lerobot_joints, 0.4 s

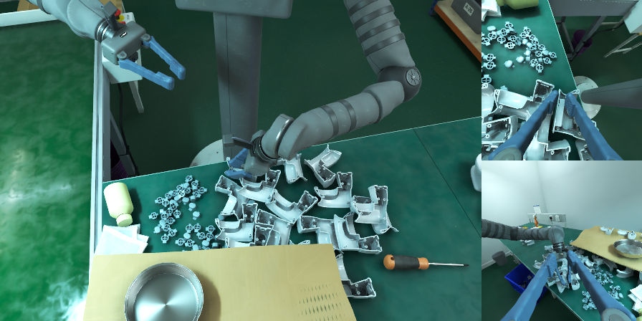R joints 88 76 -109 144 4 -4 -108, 399 -77 318, 40 89 -23, 91 -41 1, 23. L joints 44 36 -60 101 -126 92 -68, 444 60 52, -17 -49 -85, -99 8 15, 15. Camera 980 165 872, -57 -9 -82, -16 99 0
{"right_j1.pos": 88.4, "right_j2.pos": 76.2, "right_j3.pos": -109.3, "right_j4.pos": 143.6, "right_j5.pos": 3.7, "right_j6.pos": -4.4, "right_j7.pos": -108.4, "right_grip.pos": 18, "left_j1.pos": 44.2, "left_j2.pos": 36.2, "left_j3.pos": -60.4, "left_j4.pos": 101.0, "left_j5.pos": -126.4, "left_j6.pos": 92.4, "left_j7.pos": -68.0, "left_grip.pos": 12}

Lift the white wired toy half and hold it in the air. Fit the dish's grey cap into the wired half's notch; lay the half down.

{"right_j1.pos": 88.4, "right_j2.pos": 76.2, "right_j3.pos": -109.3, "right_j4.pos": 143.6, "right_j5.pos": 3.8, "right_j6.pos": -4.5, "right_j7.pos": -108.4, "right_grip.pos": 18, "left_j1.pos": 44.0, "left_j2.pos": 36.1, "left_j3.pos": -60.5, "left_j4.pos": 100.9, "left_j5.pos": -126.5, "left_j6.pos": 92.1, "left_j7.pos": -68.0, "left_grip.pos": 24}
